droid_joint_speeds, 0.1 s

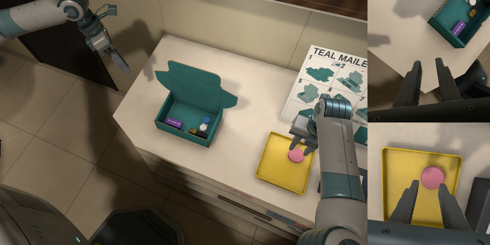R joints 69 38 -75 66 74 -85 16, 723 -358 79, -1 0 -100, 19 -98 -1, 37. L joints 68 59 -66 109 91 -81 21, 579 279 218, 8 -34 -94, -46 -85 27, 26. Torso joints 832. Base. Camera 282 -291 934, 31 33 -89, 61 -79 -9

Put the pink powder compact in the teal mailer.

[0.00, 0.00, 0.00, -0.02, 0.00, 0.00, -0.02, 0.71, 0.00, 0.00, 0.00, 0.00, 0.00, 0.00, 0.00, 0.79, 0.000, 0.000, 0.000, 0.00]
